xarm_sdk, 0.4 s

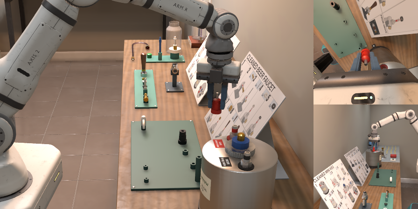R 602 229 1045, 0 1 -100, 98 -20 0, 23. Camera 546 -947 1556, -8 91 -40, 100 10 1
arm.set_servo_cartesian([602.3, 229.4, 1044.7, 179.8, -0.4, 78.6])
arm.set_gripper_position(175)

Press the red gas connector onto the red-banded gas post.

arm.set_servo_cartesian([643.4, 142.7, 1070.4, 179.6, 0.0, 78.6])
arm.set_gripper_position(3)
